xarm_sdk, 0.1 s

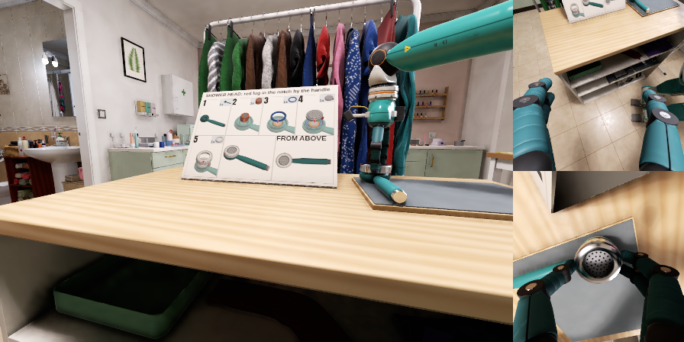R 339 -649 916, 1 0 -100, 23 -97 1, 60, tips 0 -40 145, 12 38 146, -12 37 146. L 505 189 1088, 10 -75 -66, -100 -7 -6, 126, tips 0 75 145, 12 -74 147, -12 -74 147. Base. Head -45 9. Camera 163 -65 984, 70 -70 -16, -71 -71 0
right.set_servo_cartesian([338.6, -649.2, 916.3, 179.6, -0.6, 13.0])
right.set_gripper_position(404)
right.move_thumb(0.0, -39.8, 145.0)
right.move_index(11.5, 37.5, 146.3)
right.move_middle(-11.5, 36.8, 146.1)
left.set_servo_cartesian([504.5, 188.8, 1088.2, -174.5, -48.7, -89.9])
left.set_gripper_position(850)
left.move_thumb(0.0, 75.1, 145.4)
left.move_index(11.5, -74.1, 146.5)
left.move_middle(-11.5, -74.1, 146.5)
base.move(0.0, 0.0, 0.0)
head.move(-45.0, 8.9)

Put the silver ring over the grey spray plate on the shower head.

right.set_servo_cartesian([337.8, -648.4, 913.3, 180.0, -0.3, -13.5])
right.set_gripper_position(303)
right.move_thumb(0.0, -8.3, 136.2)
right.move_index(11.5, 11.9, 140.6)
right.move_middle(-11.5, 12.3, 140.3)
left.set_servo_cartesian([504.8, 188.4, 1088.2, -174.5, -48.7, -90.0])
base.move(-0.2, -0.1, 0.0)
